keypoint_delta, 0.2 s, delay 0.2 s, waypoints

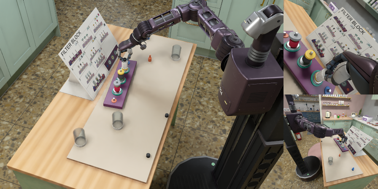R -48 1050 1209, 0 100 0, -100 0 0, 15, tips 12 25 104, 20 52 105, 6 54 105, -9 36 47, -18 35 43. Base. Camera 1168, 3 74 68, 100 -4 0

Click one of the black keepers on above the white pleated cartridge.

R501486499507500502490499502t500496500i500505500m500503500r500497507l501498506 B500500500
